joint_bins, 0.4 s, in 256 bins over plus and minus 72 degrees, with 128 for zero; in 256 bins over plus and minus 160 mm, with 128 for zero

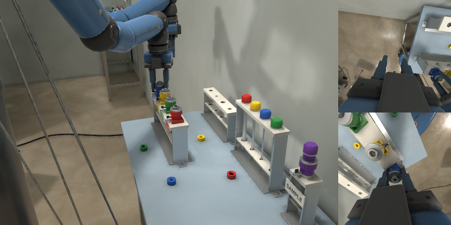R joints -51 31 60 0 -91 165, 412 202 168, -1 0 -100, -92 40 1, 36. L joints 25 19 88 0 -108 -29, 505 411 226, 0 0 -100, -7 -100 1, 40. Torso joints 834. Base. Camera 191 -887 584, 20 88 -43, 97 -24 -4

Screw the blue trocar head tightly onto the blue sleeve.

128 128 128 128 128 128 138 128 128 128 128 128 128 109 128 128 128 128
